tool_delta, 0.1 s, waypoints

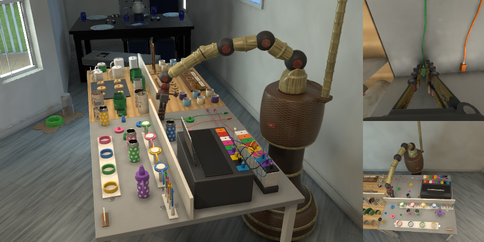R -154 1071 2100, -17 99 -3, 20 0 -98, 11. Base. Camera 1102, -1 47 89, 100 1 0

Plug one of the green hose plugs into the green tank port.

R489500438500501500489 B500499500
